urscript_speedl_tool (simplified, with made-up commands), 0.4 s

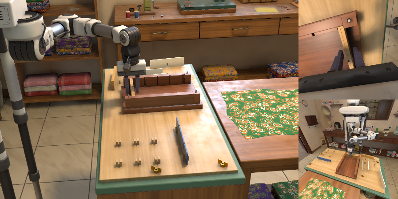R -84 674 1366, 0 100 0, -99 0 -10, 28. Base. Camera 743, -1 46 89, 100 2 0

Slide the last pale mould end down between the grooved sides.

speedl(in_tool([-0.106, 0.040, -0.108, 0.00, 0.00, 0.05]), a=5)
rq_move(190)
set_base([0.000, 0.000, 0.000])
